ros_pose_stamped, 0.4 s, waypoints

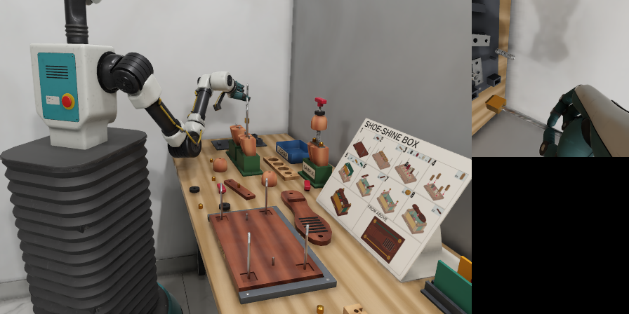R 643 -345 223, 64 -64 -42, 67 73 -10, 0, tips 18 35 106, 19 53 108, 6 45 63, -10 42 56, -22 42 51. Base. Camera -941 -883 536, 88 33 -33, 35 -94 -1
pose: {position: {x: 0.6430, y: -0.3453, z: 0.2232}, orientation: {x: 0.282, y: 0.793, z: -0.233, w: 0.487}}
gripper: {position: 0.0000}
thumb: {thumb_x: 0.0178, thumb_y: 0.0352, thumb_z: 0.1064}
index: {index_x: 0.0192, index_y: 0.0533, index_z: 0.1077}
middle: {middle_x: 0.0060, middle_y: 0.0449, middle_z: 0.0630}
ring: {ring_x: -0.0101, ring_y: 0.0422, ring_z: 0.0561}
little: {little_x: -0.0217, little_y: 0.0419, little_z: 0.0506}
base: {forward: 0.0000, left: 0.0000, turn_left: 0.000}

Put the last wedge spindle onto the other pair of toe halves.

pose: {position: {x: 0.5396, y: -0.3644, z: 0.2552}, orientation: {x: 0.327, y: 0.801, z: -0.242, w: 0.438}}
gripper: {position: 0.0004}
thumb: {thumb_x: 0.0181, thumb_y: 0.0420, thumb_z: 0.1031}
index: {index_x: 0.0202, index_y: 0.0475, index_z: 0.1043}
middle: {middle_x: 0.0060, middle_y: 0.0450, middle_z: 0.0630}
ring: {ring_x: -0.0102, ring_y: 0.0424, ring_z: 0.0559}
little: {little_x: -0.0213, little_y: 0.0419, little_z: 0.0505}
base: {forward: -0.0001, left: -0.0001, turn_left: 0.000}
